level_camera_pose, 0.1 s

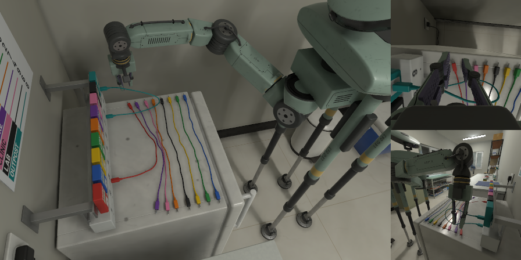R -237 715 790, -8 97 24, 94 0 33, 22. Base. Camera 821, 4 78 62, 100 -5 0
R441679448492597524594500533022 B500500500

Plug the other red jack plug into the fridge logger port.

R441687448494597526597500523022
